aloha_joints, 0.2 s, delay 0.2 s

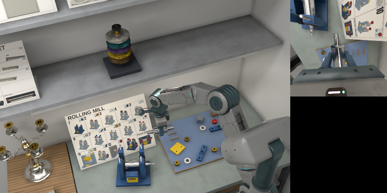R joints -5 38 24 89 -18 57 -48, 585 200 173, 0 0 -100, 99 -15 0, 41. Torso joints 579. Base. Camera -442 553 1417, 71 -20 -68, -33 -94 -6
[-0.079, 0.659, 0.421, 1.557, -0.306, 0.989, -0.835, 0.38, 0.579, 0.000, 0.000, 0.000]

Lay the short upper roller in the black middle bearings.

[-0.275, 0.584, 0.426, 1.529, -0.267, 1.082, -0.553, 0.29, 0.579, 0.000, 0.000, 0.000]
